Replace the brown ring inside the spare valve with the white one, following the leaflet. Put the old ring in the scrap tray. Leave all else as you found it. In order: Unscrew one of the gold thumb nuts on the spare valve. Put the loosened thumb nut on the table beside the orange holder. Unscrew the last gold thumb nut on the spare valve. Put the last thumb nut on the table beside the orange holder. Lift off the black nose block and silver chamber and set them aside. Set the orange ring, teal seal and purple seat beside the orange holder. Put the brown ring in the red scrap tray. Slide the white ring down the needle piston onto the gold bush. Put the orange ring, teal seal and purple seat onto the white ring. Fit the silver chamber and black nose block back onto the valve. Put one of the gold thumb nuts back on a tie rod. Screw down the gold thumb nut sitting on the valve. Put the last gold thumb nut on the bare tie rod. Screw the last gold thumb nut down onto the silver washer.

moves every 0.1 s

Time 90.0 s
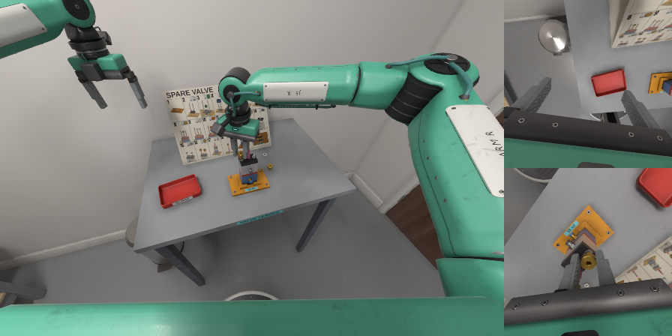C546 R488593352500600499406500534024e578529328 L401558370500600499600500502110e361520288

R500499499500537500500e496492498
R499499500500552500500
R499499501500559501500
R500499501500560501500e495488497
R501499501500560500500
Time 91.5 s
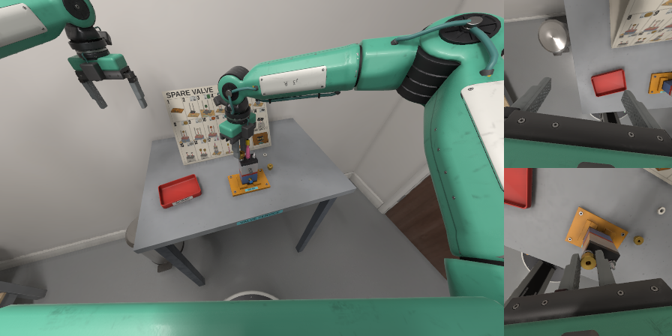C546 R488593354499600498558502581023e575517325 L401558370500600499600500502110e361520288

R500499498501464500500
R500499497500449500500e501513505
R501499496500441500500
R501499496500440500500
R502500496500440500500
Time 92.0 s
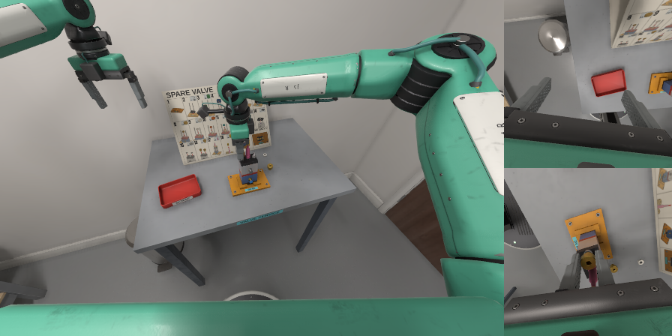C546 R487593353500600499472501596022e577524327 L401558370500600499600500502110e361520288

R502500496500440500500e502513504
R503500497500440500500e502511503
R503500498500444500500
R503500498500464500500
hold
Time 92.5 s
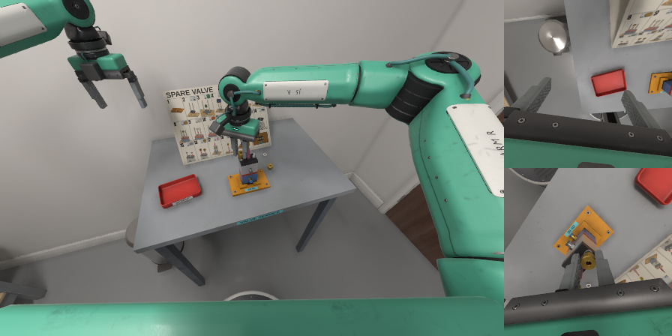C546 R488593352500600499405500531022e579529328 L401558370500600499600500502110e361520288

hold
R501500499
R501500499500501500510
R501500499500508500506
R500499499500519500500
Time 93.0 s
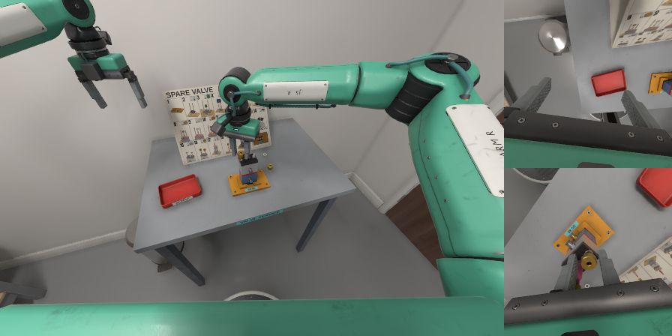C546 R488593352500600499406500534032e579529328 L401558370500600499600500502110e361520288

R499498499500536500500
R499499500500551500500e495490498
R499499501500559500500
R500498502501560500500
R500499501501560500500e495487496
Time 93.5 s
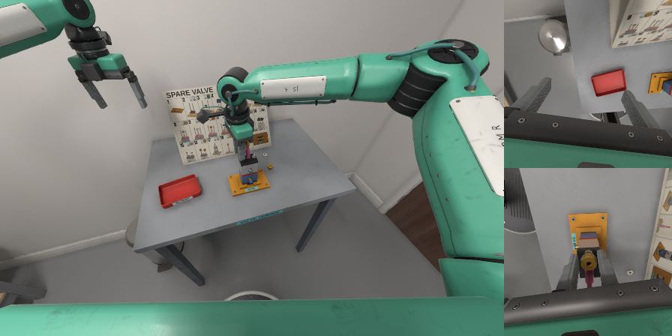C546 R487593353500600499469501595028e576524327 L401558370500600499600500502110e361520288

R501499501500560501500
R502499501500560501500e495485495
R503499502500556500500
R502498501500536500500
hold
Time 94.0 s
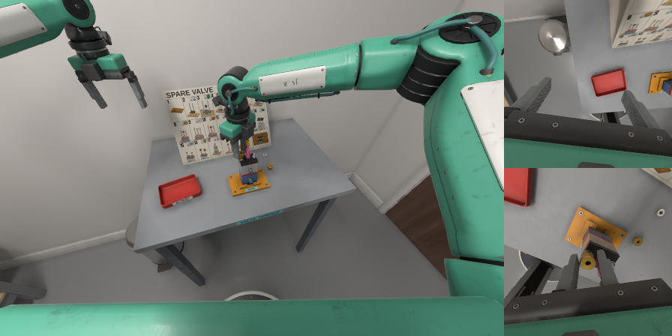C546 R488593354500600499561501579028e574517324 L401558370500600499600500502110e361520288

hold
R501499499
R501499498500498500488
R500499498500492500500
R500499498501482500500
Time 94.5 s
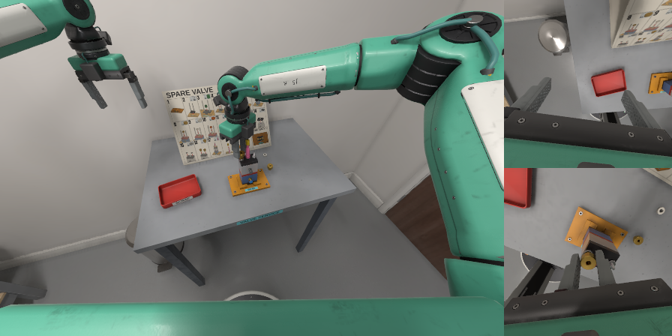C546 R488593354500600499558501581024e574517324 L401558370500600499600500502110e361520288

R500499498500464500500
R500499497500448500500
R500499497500441500504e503515505
R501499496500440500500
R501499496500440500500
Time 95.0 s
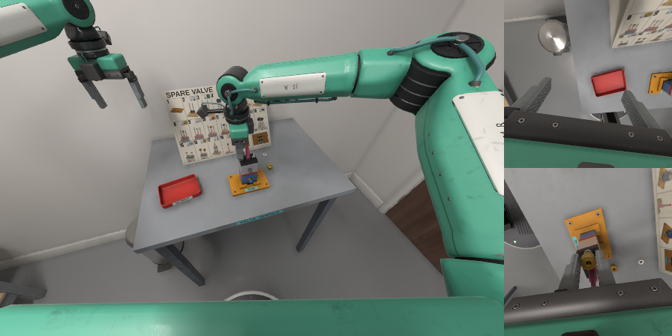C546 R487593353500600499472501596024e576523327 L401558370500600499600500502110e361520288

R502499496500440500500
R503499497500440500500e504514504
R503499498500444500500
R502498498500465500500
R501497498500487500500
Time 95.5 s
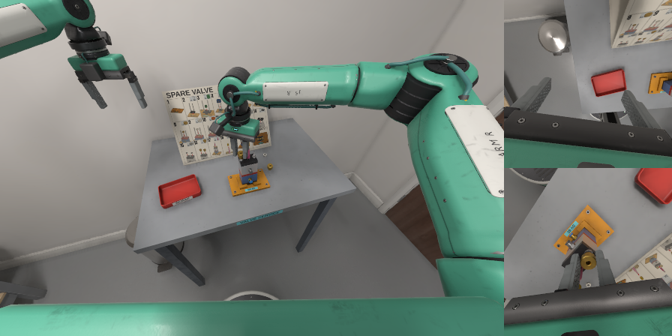C546 R488593352500600499405500532024e578530328 L401558370500600499600500502110e361520288

hold
R501498499
hold
hold
R501492499
R501485498
